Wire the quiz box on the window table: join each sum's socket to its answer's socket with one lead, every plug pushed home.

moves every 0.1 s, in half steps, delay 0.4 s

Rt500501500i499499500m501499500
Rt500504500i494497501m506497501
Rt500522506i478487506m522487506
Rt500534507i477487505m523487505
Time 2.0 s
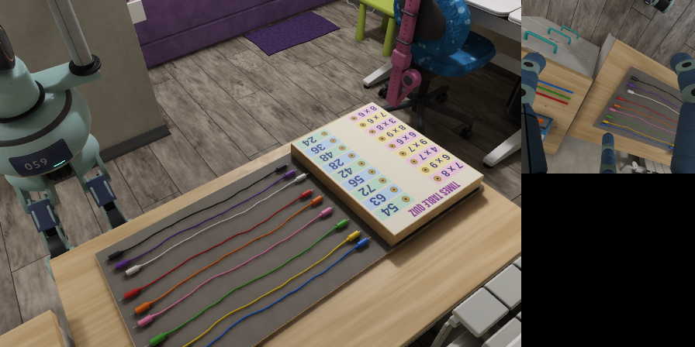C546 R367622370500600500586500551142t500418647i571541647m429541647e341526445

Rt500534505i477487503m523487503
Rt500538498i477487500m523487500
Rt500540490i477487498m523487498
Rt500539484i479488497m521488497
Rt500535477i482489496m518489496
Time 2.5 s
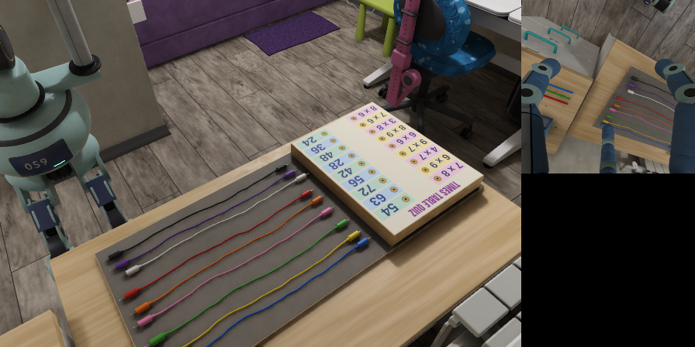C546 R367623370500600500586500551098t500446653i550529652m450529652e341526445

Rt500530472i484490496m516490496
Rt500524475
Rt500518479
Rt500509483
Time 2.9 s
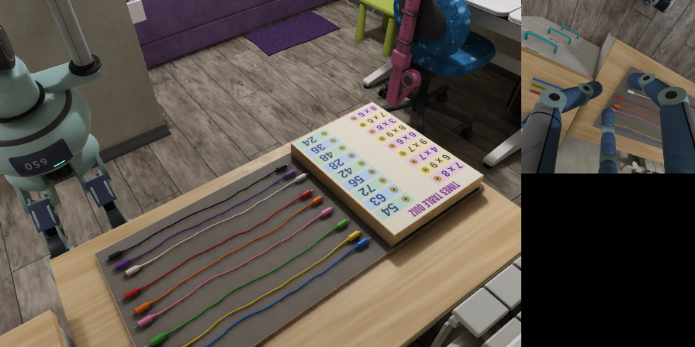C546 R367623370500600500586500551024t500495641i524514650m476514650e341526445

Rt500504490
Rt500501495i499500500m501500500
Rt500500497 B501503500
Rt500500498 B501506500
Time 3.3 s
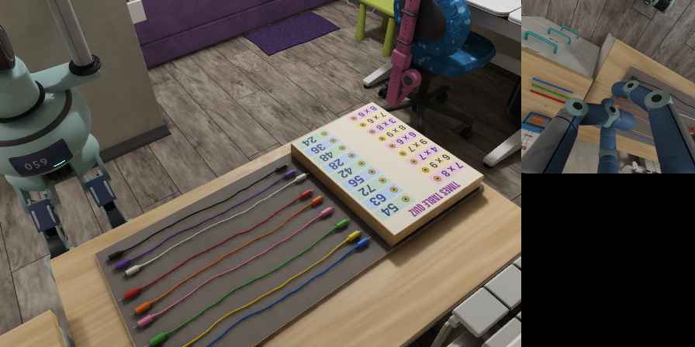C546 R367622370500600500586500551018t500526610i511506647m489506647e341526445

B502509501
Rt500500501 B502511501
B503513501
B504516501
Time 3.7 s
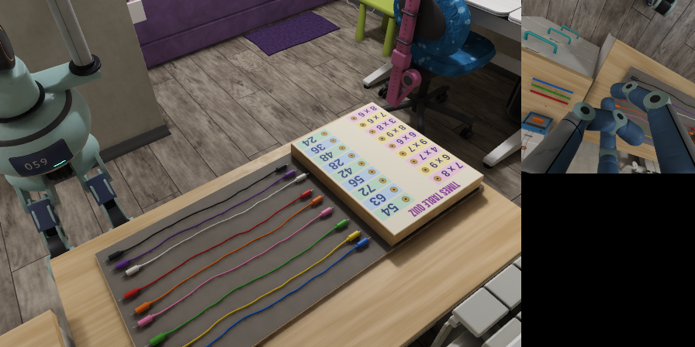C546 R368622370500600500586500551019t500528601i510506647m490506647e343526445

Rt500500501 B504519501
B505522501
B505523501
Rt500500499 B506526501
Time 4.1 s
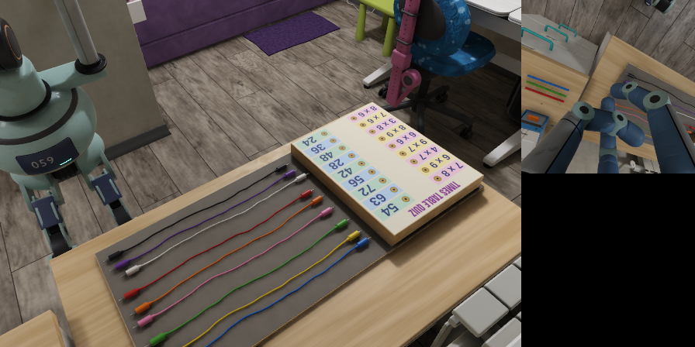C546 R373622372500600500586500551019t500528602i510506647m490506647e348526447

Rt500500498 B506528501
Rt500500499 B506529502
B507531502
Rt500500501 B507533502
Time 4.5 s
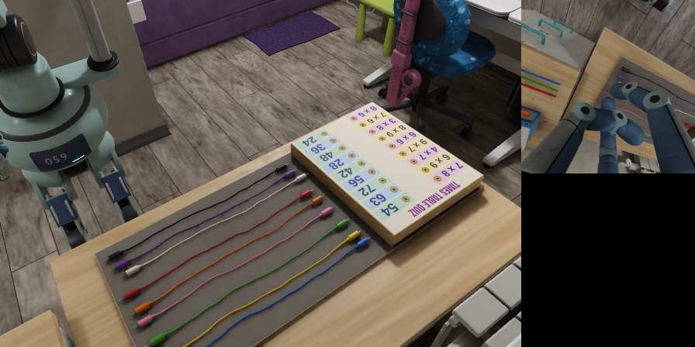C546 R383623375500600500586500552018t500528603i510506647m490506647e358526451

Rt500500501 B508534502
B508536502
B508537502
B508537502
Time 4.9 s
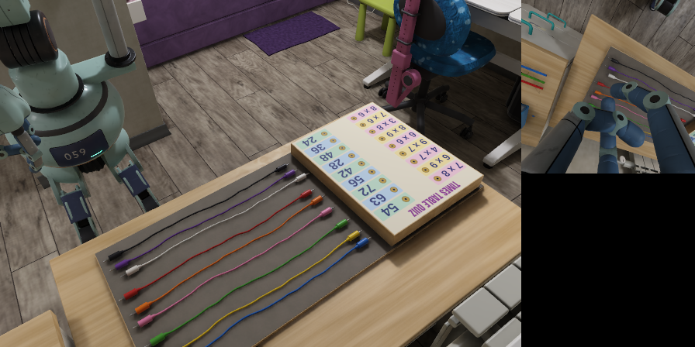C546 R396622380500600500585500552019t500528601i510506647m490506647e371526455

B509538502
Rt500500499 B509539502
B509540502
B508539502
